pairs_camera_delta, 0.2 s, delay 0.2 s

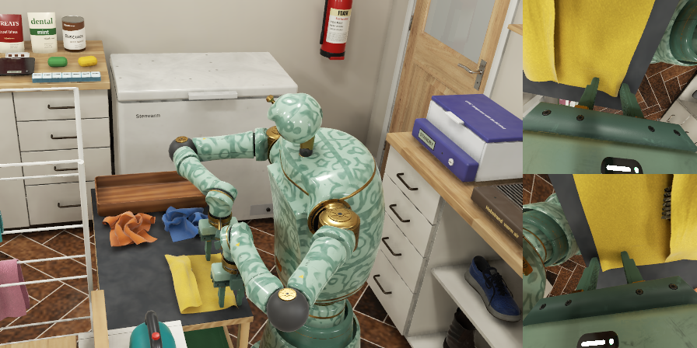R -134 243 1797, -11 87 49, -95 6 -31, 40. L -84 345 1630, -11 86 49, 95 -5 29, 39. Base. Camera 1132, 8 -86 -50

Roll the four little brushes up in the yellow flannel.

R: position x=-6 y=+4 z=+0 rotation rx=+0.2 ry=-0.3 rz=+0.6 grip=-8 | L: position x=-4 y=+4 z=+1 rotation rx=+0.0 ry=+0.0 rz=+0.1 grip=-10 | base forward=+0 left=+0 turn_left=+0.0
